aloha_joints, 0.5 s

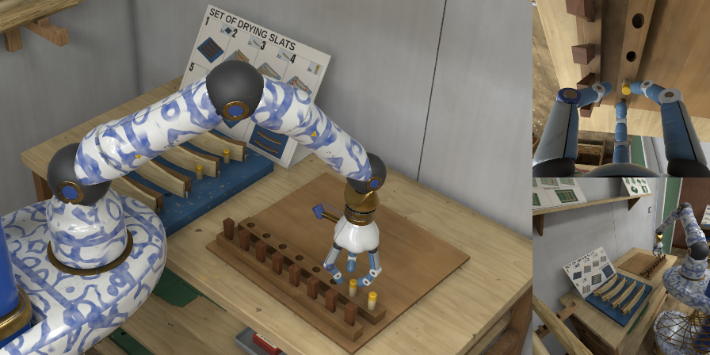R joints 55 49 19 91 -21 45 -3, 432 -340 91, -4 1 -100, 91 -40 -4, 32, tips 0 -24 146, 21 12 147, -21 12 147. Torso joints 560. Base. Camera -571 -1032 1240, 59 54 -60, 69 -73 2
[0.962, 0.855, 0.329, 1.596, -0.373, 0.791, -0.050, 0.22, 0.000, -0.024, 0.146, 0.021, 0.012, 0.147, -0.021, 0.012, 0.147, 0.560, 0.000, 0.000, 0.000]

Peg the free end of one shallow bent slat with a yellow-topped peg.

[0.949, 0.899, 0.310, 1.591, -0.381, 0.750, -0.035, 0.23, 0.000, -0.024, 0.146, 0.021, 0.012, 0.147, -0.021, 0.012, 0.147, 0.560, 0.000, 0.000, 0.000]
